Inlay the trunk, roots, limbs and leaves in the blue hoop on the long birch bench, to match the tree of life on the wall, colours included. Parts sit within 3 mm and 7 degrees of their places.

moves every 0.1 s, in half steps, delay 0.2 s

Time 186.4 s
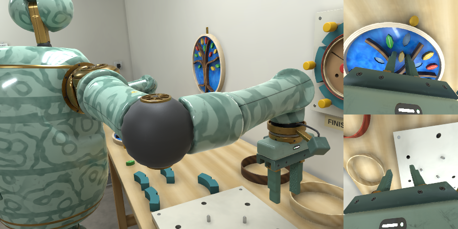C515 R549585370501600499411500454048e490529329 L465603568500600502594500466019e398552542

R520504465 L497434488500504500500
R530506448 L495428472500508500529
R539508433501500502500 L492440438500516500500
R543510428e508500504 L488460407500524500500
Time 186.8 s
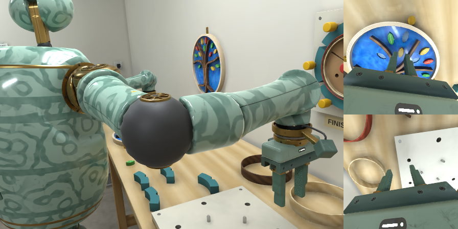C515 R552586365500600499411500454048e490529329 L465593566500600502593500464019e396548544

R545512424e516506509 L481478382498532501500
R545512424 L478492368498536501500
R545516424 L478498360498536501500
R545520427 L479498358497536502500
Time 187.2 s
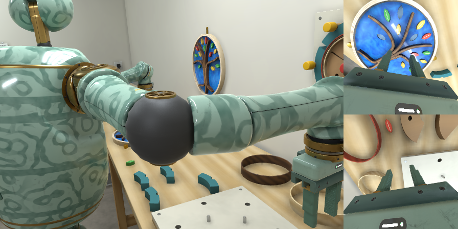C515 R561589350499600500411499454048e493529330 L462586546501600502585501448048e391548547

R539528435 L480500359497536502500
R531534450 L480500359498536501500
R520530469 L479500358498538501500e544502475
R510524483 L479500358498538501500e554502469
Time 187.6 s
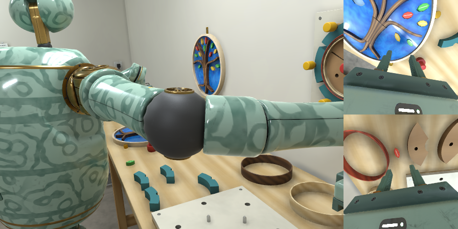C515 R570593336499600500411499454048e499529334 L458586517501600502569501428048e395547545

R503514493 L479506358497536502500e560510460
L478514360497536502500e566516451
L482530380498532501500
L484546405499524498500
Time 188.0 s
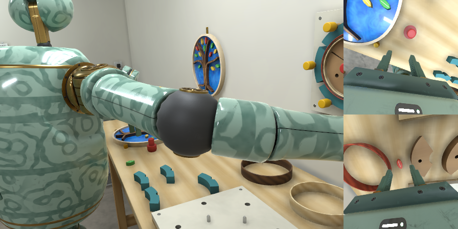C515 R572598332500600500411499454048e501529335 L453587488500600501548501412048e407549537

L490546439497514499500
L494538470497508499500
L498522489
hold
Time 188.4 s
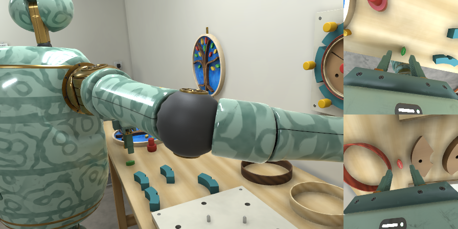C515 R572598333500600499411500454048e501529335 L451595471500600501534501406048e412556529

L499502498500500500500
L500500500
hold
hold
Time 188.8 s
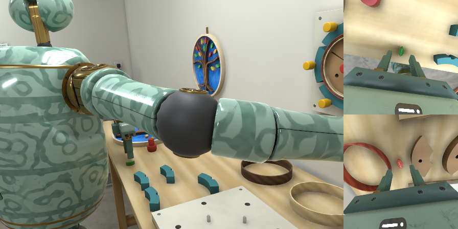C515 R572598333500600499411500454048e501529335 L451598470500600500533500406048e412558529

hold
R504502495501484502482 L499510498500500500482
R508506490501470502500 L499518498
R506514491500476500500e511508509 L499522498e492526491
R501520497e505512504 L500522500e491526490
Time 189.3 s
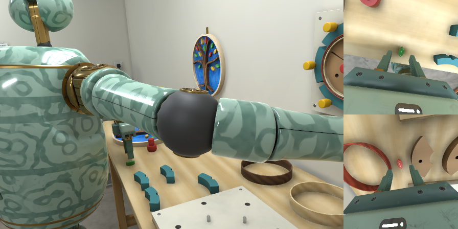C515 R572598332499600500415499448030e503529337 L451599470500600500533500406034e411559528

R500524500 L500520500
R500526500 L500516500
R500522500 L500514500
R498514501 L499510498
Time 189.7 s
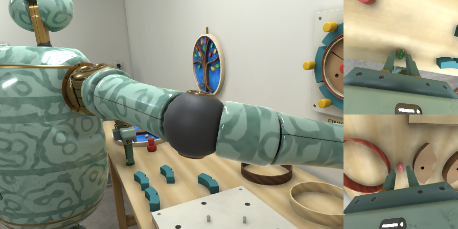C515 R573603331499600500419499442030e504531337 L451603470500600500533500406030e410564527

R497506499
L498500501
hold
L500500500
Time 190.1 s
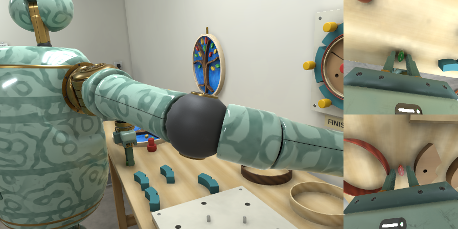C515 R573606331499600500419499442030e504531338 L451605470500600500533500406030e409565527

R500498500500500500470 L499500498500500500470
hold
L500498500
hold
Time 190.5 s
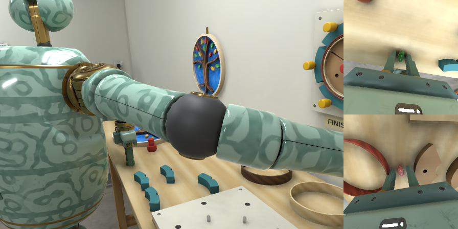C515 R573606331499600500419499442017e504531338 L451605470500600500533500406015e409565527

R500494500 L500494500
R500468500 L500468500
R497440502 L499438498500498500500
R490418514500496500500 L499416498500492500500e531424518
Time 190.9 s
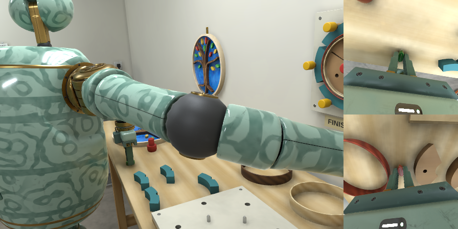C515 R573605331499600500419499442015e503531337 L451604470500600500533500406015e410563527

R482412531501488502500 L497412499500482500500e528418517
R471422561499478503500 L498426501500466500500
R458440588498468501500e472490480 L500446500498452501500
R450466608500460500500e477498484 L500472500498442501500
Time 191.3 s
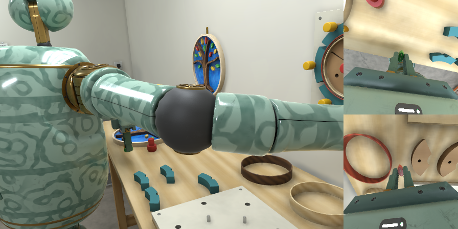C515 R571588336499600500422499438015e499526333 L451588470501600501542500409015e416546531

R445486619503456501500e483502490 L500488500498436501500
R443498623501456502500e496502498 L501498502500434500500
R444500625501456502500e504502502 L501500502500434500500
R444498625501456502500e517500510 L501500502500432500500
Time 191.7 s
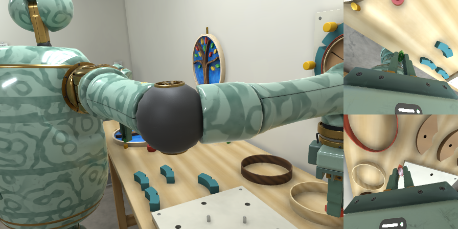C515 R561582358500600499442499418015e495526331 L451583470500600500576500435015e417538533

R443498623501456502500e526500517 L500498500500432500500
R442500626501454502500e536500524 L500500500500434500500
R443500627501454502500e546498532 L502498499498434501500
R442500626501456502500e555500542 L500500500498434501500
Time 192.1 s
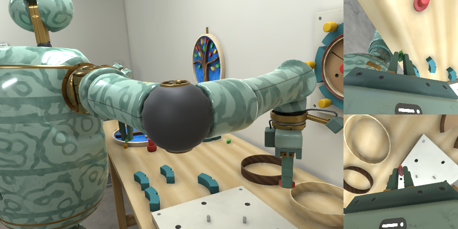C515 R550582383500600499470499404015e500526334 L451583471500600501598500478015e418531533

R442500626501456502500 L500498500500432500500
R442500626501454502500 L500500500500432500500
R442500626501454502500 L501500502500434500500
R442498626503454501500 L501500502499438498500e498480501
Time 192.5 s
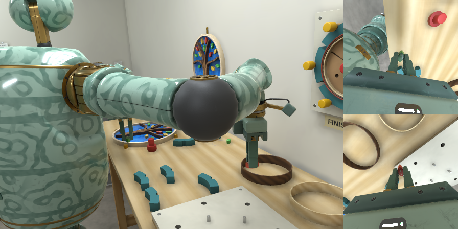C515 R539582409500600498502498400015e512525345 L451583471500600501596500526015e418525533

R440498625503454501500 L500498500499444498500
R440498625501456502500e561496616 L499498498498458501500
R441500624501456502500e552492624 L500498500500474500500
R442500626501456502500e543492628 L500500500500486500500
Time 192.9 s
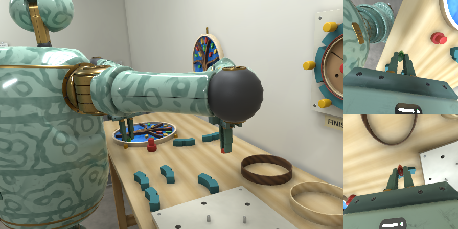C515 R527582434500600499533499406015e526525366 L452583471500600500577500564015e418521533

R441500624502454499500e531496636
R441498624502454499500e518496637
R442498626501454502500e504496642
R442498626501456502500
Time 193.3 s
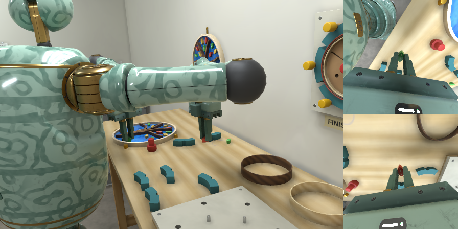C515 R516583459500600499561499421015e533524394 L452583471500600500571500571015e418520533

R440502622501456502500
R444502615503458501500
R449504604502462499500
R462504576502472499500
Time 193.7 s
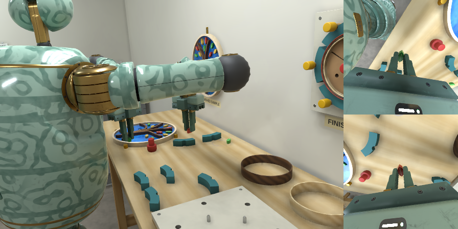C515 R505583485499600498583500444015e529523421 L452583471500600500571500571015e418520533

R476502550502482499500
R490500524503490501500
hold
R497500499500500500500
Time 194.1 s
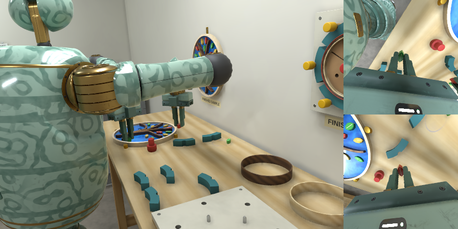C515 R498583499500600499591500459015e525523433 L452583471500600500571500571015e418520533

R499500498
hold
R500498500 B502503500
B505509500
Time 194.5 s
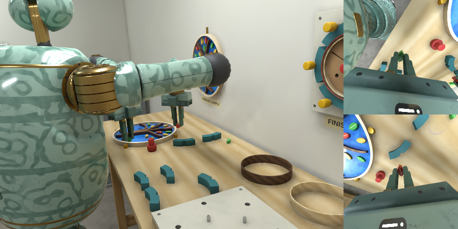C515 R498584499500600499591500460015e525523433 L452583471500600500571500571015e418520533

B508515500
B512521500
B515527500
B518533500
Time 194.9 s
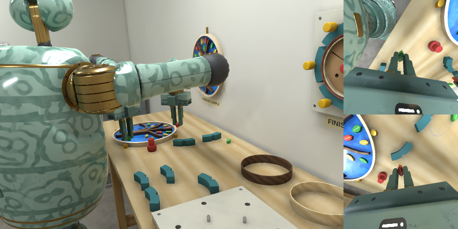C515 R496583504500600499591500460015e522523439 L450583475500600500571500571015e415520539

B520537500
B522541500
B524544501
B526546501
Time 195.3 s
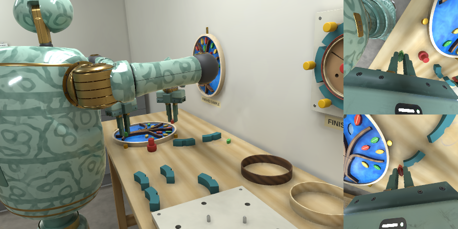C515 R491583519500600499591500460015e516523455 L444583490500600500571500571015e409520555

B527547500
B526548500
B525547500
B525545500
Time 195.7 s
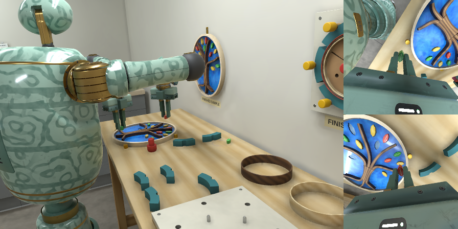C515 R483583540500600499592500460015e509523476 L437583511500600500571500571015e401520576

L499498498 B524543500
B522540501
B520535501
B517531500
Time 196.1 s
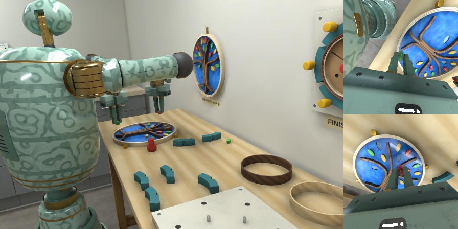C515 R476583560500600499592500460015e501523495 L429583531500600500571500571015e394520596

B514525500
B511520500
B508514500
B504507500
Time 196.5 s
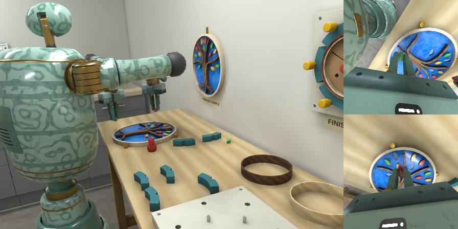C515 R471583573500600499592500460015e497523508 L424583544500600500571500571015e390520608

hold
hold
hold
hold
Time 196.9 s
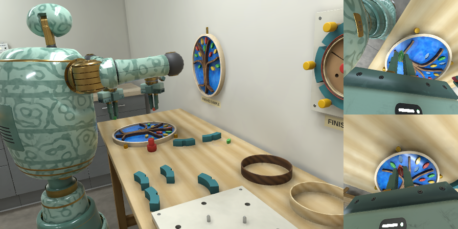C515 R470583576500600499592500460015e496523509 L423583547500600500571500571015e389520609

hold
hold
R499502498
R500514500
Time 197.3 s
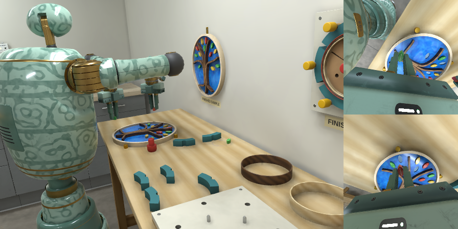C515 R470583576500600499592500460015e496523509 L423583547500600500571500571015e389520609

R498532501
R499552503
R498564504
R498560501
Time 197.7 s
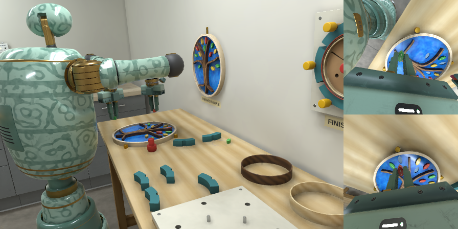C515 R470588576500600499592500460015e496526510 L423583547500600500571500571015e389520609

R498544501
R498522501
R498508501
hold
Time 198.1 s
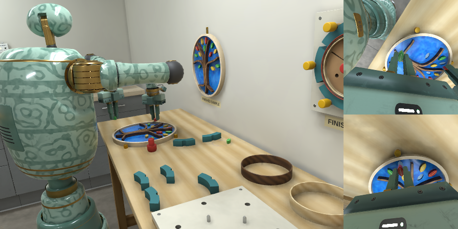C515 R470599576500600499592500460015e495532511 L423583547500600500571500571015e389520609

hold
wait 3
R501508497
R501518497501500502500
R501520497
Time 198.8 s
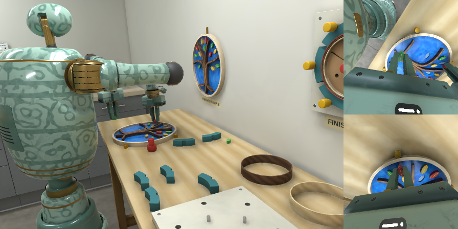C515 R470600577500600499592500460015e495532511 L423583547500600500571500571015e389520609

R499516498
R499514498
R499514498
hold
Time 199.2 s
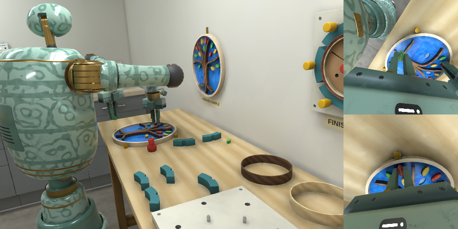C515 R470604576499600499592501460015e495535510 L423583547500600500571500571015e389520609

hold
hold
R500500500
hold
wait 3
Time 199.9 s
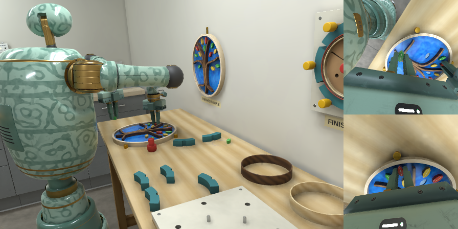C515 R470605576499600499592501460015e495535510 L423583547500600500571500571015e389520609

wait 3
R500500500500500500510
R500500500500500500506
hold
R499498498
R499492498
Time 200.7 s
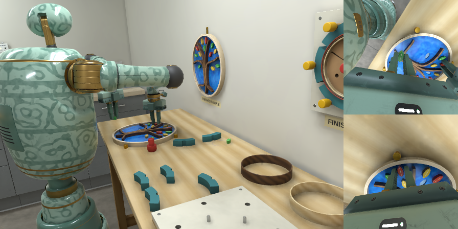C515 R470605576499600499592501460021e495535510 L423583547500600500571500571015e389520609

R499468498
R501444497500502500500 L501500502
R506428491500510500500 L506502506
R518428481500524500530 L516504513
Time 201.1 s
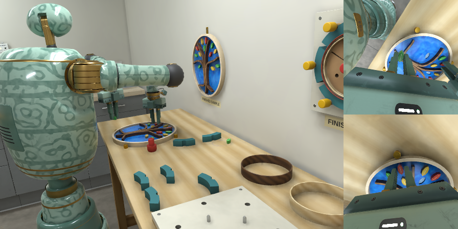C515 R470599576499600499591501459021e496532510 L424583547500600500571500571015e389520609

R537442465500544500500 L534508525
R551464451500562500500 L550512534
R564484440497574499500 L560516542
R568496437497580499500 L563518547
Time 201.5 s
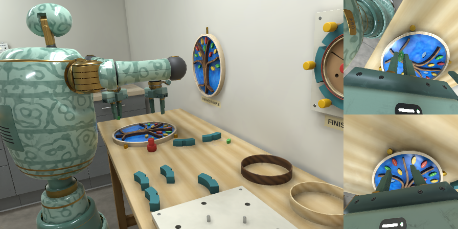C515 R477587570499600500576501435051e500526501 L430584552500600500571500571015e389522610

R567500435500584500500 L564522549503500501500
R569500434500584500500 L560530546e509538489
R569500434500584500500 L552542537
R569500434498582501500 L539550529
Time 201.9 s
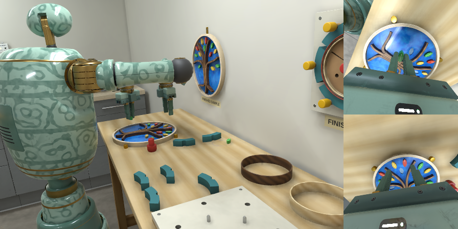C515 R491586556499600500526500404051e504528485 L443589562499600501571501571015e390528608

R567500435497584499500 L523544516
R567498435499584498500 L509532506
R567500435500582500500 L501516502
R569500434500582500500
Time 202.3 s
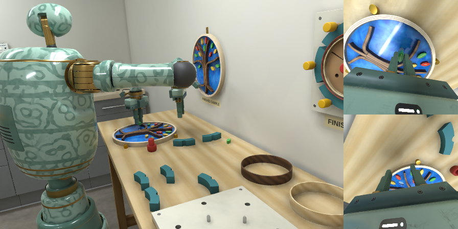C515 R505587543499600499467499406051e505529471 L449598566499600501571500571015e391536606

R569500434500582500500
R568498437499584498500
R567500435497584499500
R567500435498584501500
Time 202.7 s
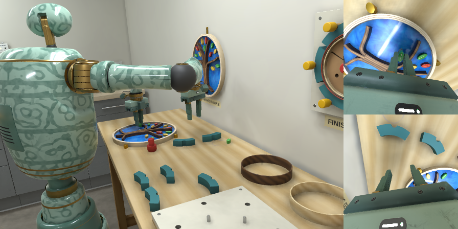C515 R520587529500600500419500441051e503530459 L449599566499600501571500571015e391536606

R567498435500582500500
R568500437500582500500
R568508437499582498500
R565520439499578498500
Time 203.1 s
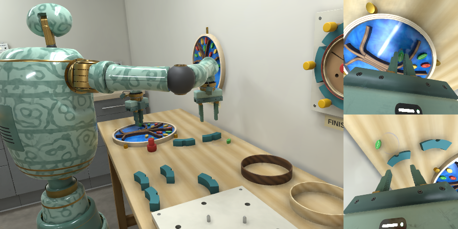C515 R534587516499600500400499498051e501530452 L449599566499600501571500571015e391536606

R554536447499566498500
R541548460500550500500
R523546477502530499500
R510534491501514497500
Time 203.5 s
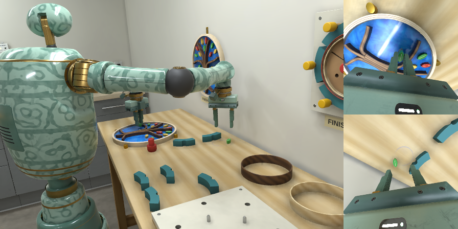C515 R546594505499600499411499545051e500533450 L449599566499600501571500571015e391536606

R502518499
R500506500500500500500
hold
hold
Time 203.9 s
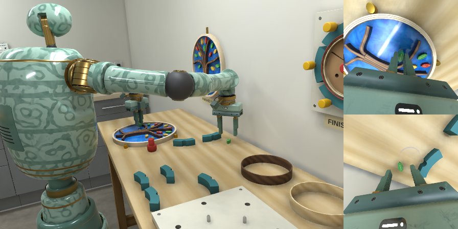C515 R547599504500600499414500550051e500534450 L449599566499600501571500571015e391536606

hold
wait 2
R501510502500500500479 L501508497
R502522503 L501516497
R502528503 L499520498
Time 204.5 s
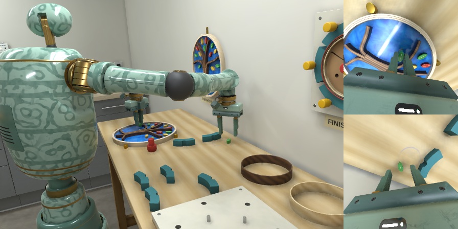C515 R547599504500600500413500550051e500535450 L449599566499600501571500571015e391537606

R501526502499500498500 L499518498
R498520501 L500514500
R498512501 L498510501
R500506500 L498506501
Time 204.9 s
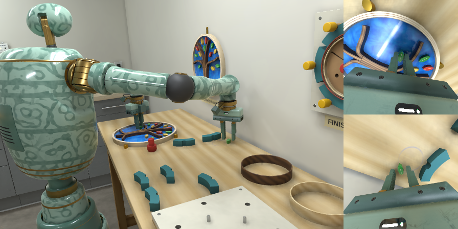C515 R548605504500600499413501550030e500537452 L449603566499600501571500571015e391539606

hold
L499502498
hold
R499500498500500500470 L499502498500500500510
L499502498500500500506
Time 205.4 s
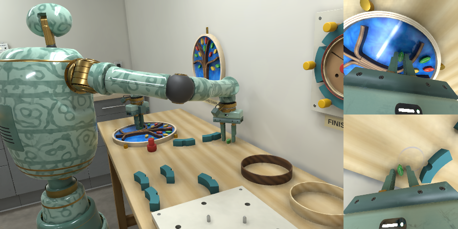C515 R548606504500600499413501550030e500537452 L449604566499600501571500571015e391540606

hold
hold
R500494500 L500496500
R500470500 L500472500
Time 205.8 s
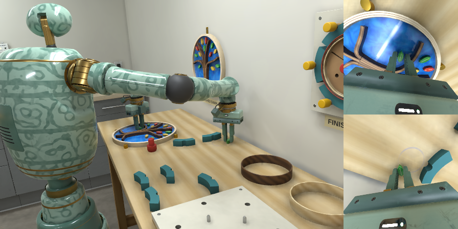C515 R548606504500600499413501550015e500537452 L449604566499600501571500571021e391540606

R498442501500498500500 L498440501
R489424505500490500500 L487420506
R477424513500478500500 L473420511
R459442528500458500500e502474496 L454438521
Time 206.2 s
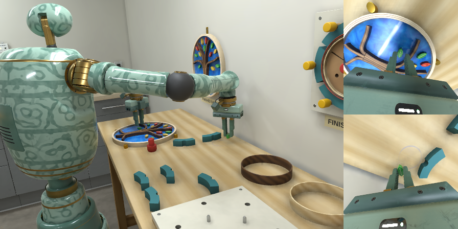C515 R547596505500600499412501548015e500534450 L448594566500600501571500571021e391533607

R441464542498442501500 L433462533500500500500
R429482552498428501500 L417482541
R423494557500422500500 L410494546
R420500556501418502500 L408500545
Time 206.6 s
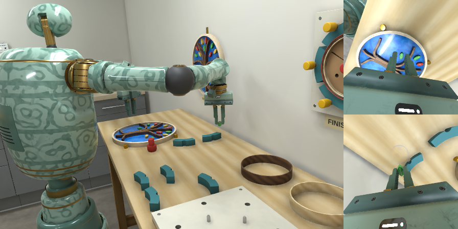C515 R536587513500600499401500511015e501530450 L436585572500600501571499571021e380525617

R420500556501418502500 L406500546e409504547
R421498558498420501500 L411500543
R421498558500420500500 L420502539
R421500558500418500500 L440502529
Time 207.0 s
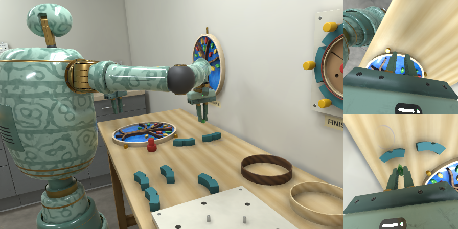C515 R520588525500600499411500454015e502531455 L417584581500600501571499571021e362525627

R421500555501418502500 L461500517
R421500555499420503500 L481500508
R423498557500420500500
R421500558500420500500
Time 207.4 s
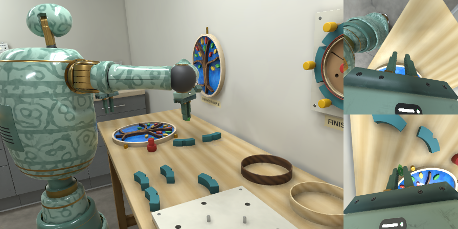C515 R504587537500600499453499412015e504531465 L408584585500600501571500571021e352525630

R421500558501418502500e501490567
R420508556501420502500
R423516554500422500500
R435534546500434500500
